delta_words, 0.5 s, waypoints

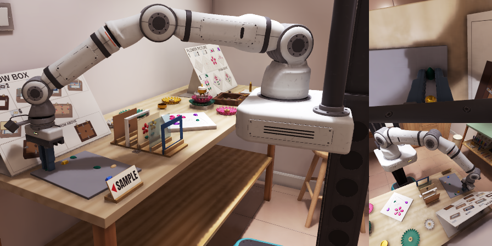R -399 421 906, 0 100 0, -84 0 54, 14. Base. Camera 1200, 0 31 95, 100 0 0

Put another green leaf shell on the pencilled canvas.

R up 7 tipaway 0 close 1
